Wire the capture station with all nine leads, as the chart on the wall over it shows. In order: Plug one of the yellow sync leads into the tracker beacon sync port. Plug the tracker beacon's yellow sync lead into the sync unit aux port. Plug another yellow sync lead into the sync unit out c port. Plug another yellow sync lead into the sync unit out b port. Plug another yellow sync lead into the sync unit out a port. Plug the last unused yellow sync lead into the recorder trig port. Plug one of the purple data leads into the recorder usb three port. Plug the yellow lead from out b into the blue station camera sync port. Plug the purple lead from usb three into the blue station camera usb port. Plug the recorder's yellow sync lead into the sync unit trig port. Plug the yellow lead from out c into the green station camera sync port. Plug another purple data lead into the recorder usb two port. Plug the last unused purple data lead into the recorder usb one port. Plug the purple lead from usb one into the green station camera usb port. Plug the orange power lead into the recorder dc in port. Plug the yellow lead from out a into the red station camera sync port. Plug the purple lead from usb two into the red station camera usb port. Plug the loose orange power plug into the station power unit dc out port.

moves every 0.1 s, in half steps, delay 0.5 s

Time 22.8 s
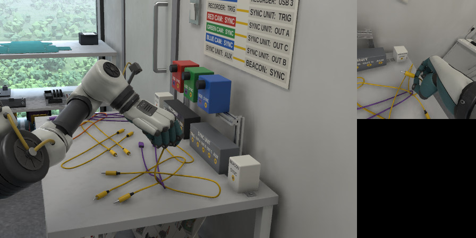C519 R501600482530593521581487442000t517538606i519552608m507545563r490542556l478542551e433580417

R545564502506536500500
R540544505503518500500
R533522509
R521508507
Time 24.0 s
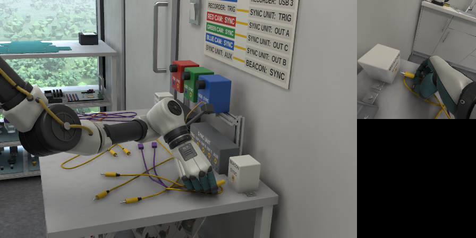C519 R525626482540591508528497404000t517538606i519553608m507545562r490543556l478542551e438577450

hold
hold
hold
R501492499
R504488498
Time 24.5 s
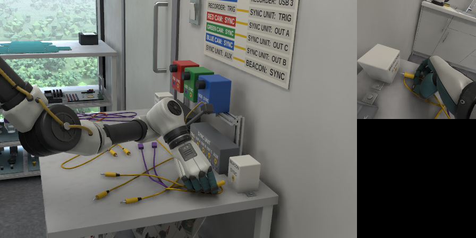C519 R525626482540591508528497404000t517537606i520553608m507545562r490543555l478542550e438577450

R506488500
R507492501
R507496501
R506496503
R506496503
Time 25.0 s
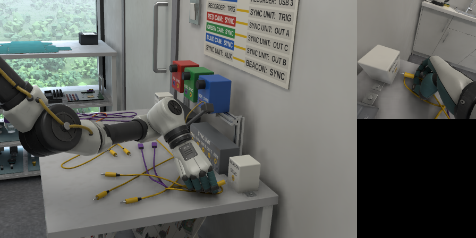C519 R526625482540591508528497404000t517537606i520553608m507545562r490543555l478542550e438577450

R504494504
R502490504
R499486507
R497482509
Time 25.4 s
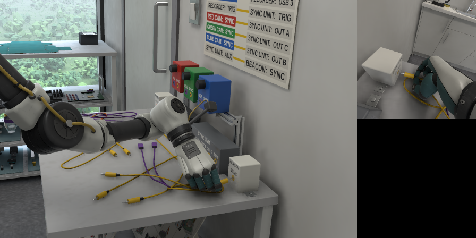C519 R527625482540591508528497404000t517537606i520553608m507545562r490543555l478542550e439576451

R496482510t502508496i501493495m500500501
R497486509t502509496i501491495
R500490508t502510495i502490494
Rt502512494i502489493
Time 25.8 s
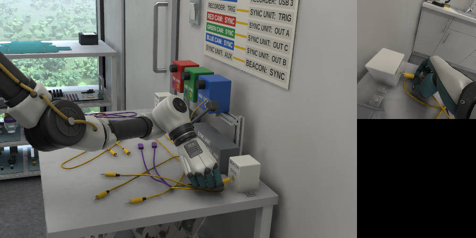C519 R528624483540592508528497404000t517537606i520553608m507545562r490543555l478542550e440575452

R500496503t502513493i503488492
Rt502514492i503486491
hold
hold
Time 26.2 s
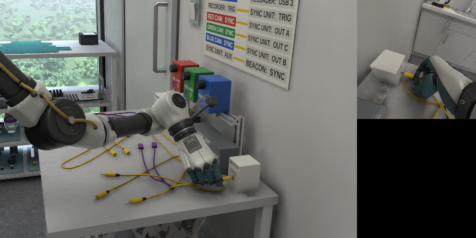C519 R528622484540591508527497404000t517538606i519553608m507545563r490543555l478542550e440575453

Rt502510495i502489493
Rt502508496i502491495
R500494500t501506497i501493496
R500492500t501505497
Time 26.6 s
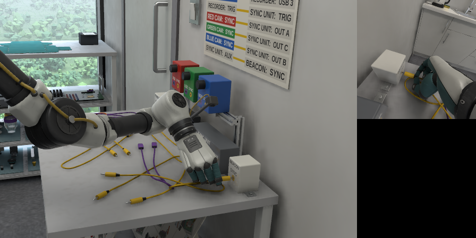C519 R528622485540591508527497404000t517538606i519553608m507545563r490543555l478542550e440575454

R501490499t501505498i501495497
R501490499t501504498r500500501l501500501
Rt501504499m500499501
Ri501496498m500499502r500499502l501500502
R501494501t501503499r500499502
Rm500500502l500499502
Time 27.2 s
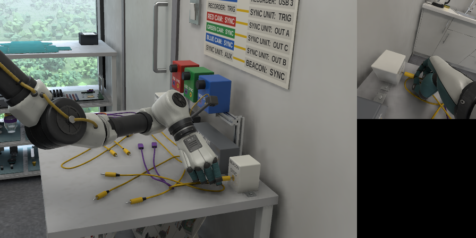C519 R528621484540591508527497404000t517538606i519553608m507545563r490543555l478542550e440575453

Rm500500502r500500501
R503498503t502509495i501491494m500500502r500499502l501499502
R506504506t503518490i503483488l501500501
R509506508t505525482i506477480m500500499r500500499l500500499
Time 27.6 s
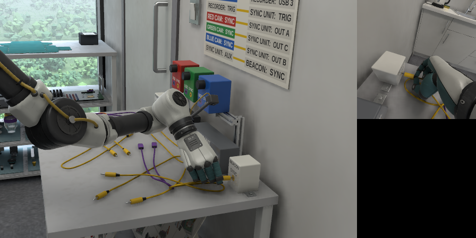C519 R528621484540591508527497404000t517537606i519554609m507544565r490542557l478542552e440575453

R512500508m500500498l500501498
R510496507i506477481m500500497r500501498
R510492510501500499500r500501498l500501498
R513492512m500501498
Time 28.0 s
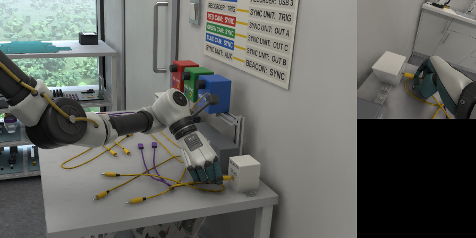C519 R528621485540591508527497404000t516538605i519553608m507544567r490541560l479540554e440574454

R516490515
R517490517
R519490518
R519488518
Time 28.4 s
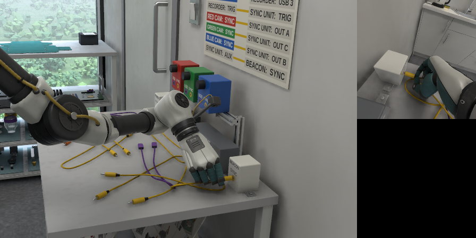C519 R530622485540592508527497404000t516540605i519553607m507544564r490542557l478541552e441573456

R520486519
R522486521
hold
R517488517
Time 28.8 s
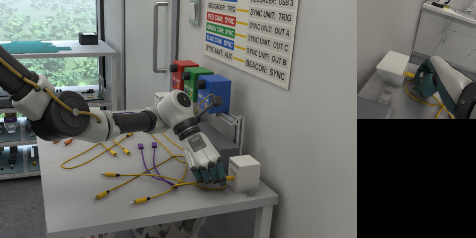C519 R531622486539592507526496404000t515540605i519554607m507545563r490543556l478542551e442572459

R507492510
R502496504
R497496503
R497496503
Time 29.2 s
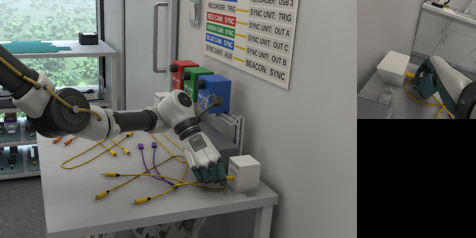C519 R531622486539592507526496403000t515540605i519554608m507545563r490543556l478542551e442571460

R500494506
hold
hold
Rr500501499
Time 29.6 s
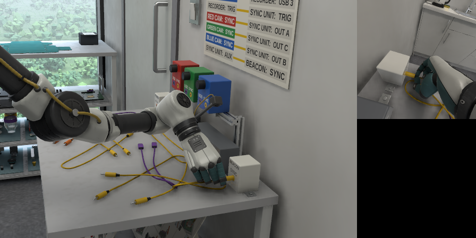C519 R531622486540591508527497404000t516540605i519554608m507545563r490543556l478542551e441573457

Rt505516489i504483488m500499503r500500501l500499501
Rt503504497i501496496m500498507r500497504l500499503
Rt502494501i499506500m500498509r500498508l501498506
R500496506t502493501i499507500m500500505r500499507
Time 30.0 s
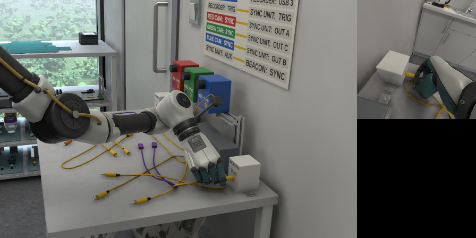C519 R531622486540591508527497404000t516540605i519554608m507545563r490543556l478542551e441573457

Rt501492502i499507500m500500502r500500505
Rt500496501m499500502l500500502
Rt500499500i500501500r500500502l500500502
R496494499i500499500m500500502
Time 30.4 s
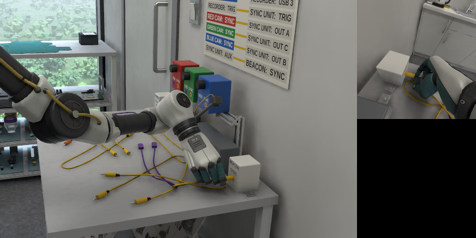C519 R531622486540591508527497404000t517539605i519556607m507543569r490540560l478540554e441573457

R491490497m500501502
R486484495
R473472491i500499500
R462462488
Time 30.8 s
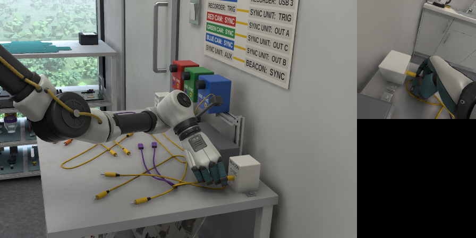C519 R531622487540591508527497404006t518532606i518563607m506543572r490540565l478539558e441572458

R452460484
R452464484
R467476488
hold
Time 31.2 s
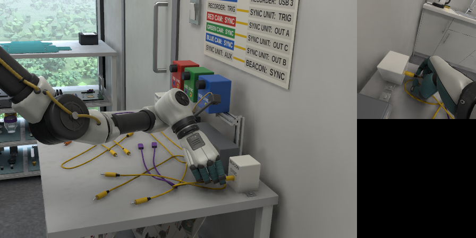C519 R529620486540591508527497404005t518532606i518562608m506544574r490541566l478539559e440574455

hold
hold
hold
R493494502500490500500t500499500i500501500
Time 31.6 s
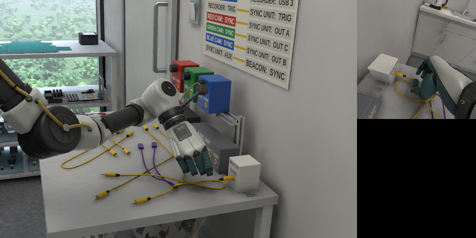C519 R520613483540591509527497404005t518532606i518562608m506544574r490541566l478539559e438578447

R486492503500478503500
R477490503502464504500
R469486504502454504500
R458486507500440506500
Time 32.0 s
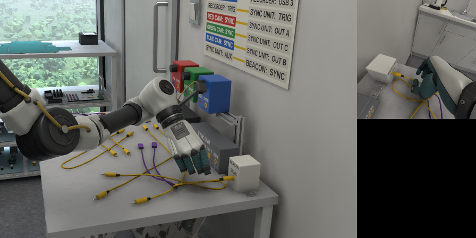C519 R520613483540591508527497404005t518532606i518562608m506544574r490541566l478539559e438578446

R451486508496430507500
R446486510493426507500
R446488510490426507500
R448490511490424507500
